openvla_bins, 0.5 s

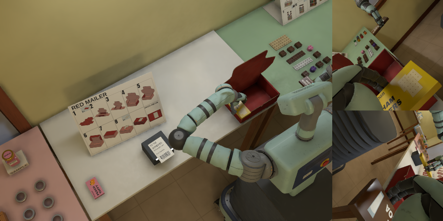R 742 -122 1771, -14 27 95, -84 48 -26, 53, tips 13 8 105, 18 73 105, 4 73 106. L 345 -24 1694, 1 49 87, -84 48 -26, 53, tips 12 -9 104, 17 -74 106, 4 -74 105. Base. Camera 2404, -1 -49 -87

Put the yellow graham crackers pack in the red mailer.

128 128 128 128 128 128 121 128 128 128 128 128 128 128 128 128 128 128 128 128 128 128 121 128 128 128 128 128 128 128 128 128 114 77 128
